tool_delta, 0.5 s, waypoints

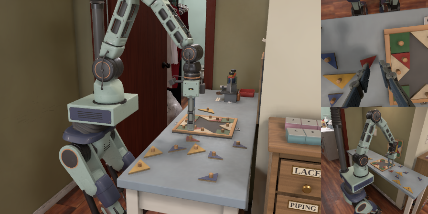R 121 401 1195, 0 100 1, 17 -1 99, 28. Base. Camera 461, 0 27 96, 100 0 0

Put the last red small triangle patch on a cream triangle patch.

R498477529501501508500
